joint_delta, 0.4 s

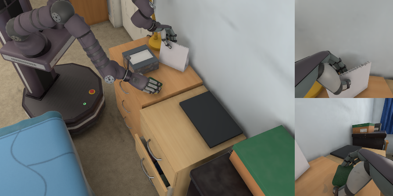R joints -13 56 -30 97 153 39 -114, 750 -100 46, 45 54 -71, 88 -42 23, 67, tips 16 2 139, 21 80 140, 4 87 141, -13 93 136, -27 80 121. L joints -16 50 -8 77 100 -41 -36, 782 131 133, 54 -21 -82, -37 -93 -1, 15, tips 15 -27 139, 21 -56 140, 4 -56 141, -12 -55 136, -28 -54 121. Torso joints 409. Camera 1047 -1048 1169, -20 59 -78, 94 33 0

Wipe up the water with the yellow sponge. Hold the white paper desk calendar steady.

R562480533403371424589485t499505500i500500500m500496500r500498500l500501500 L501500500500500501499486t500494499i500501499m500502499r500501500l500500500
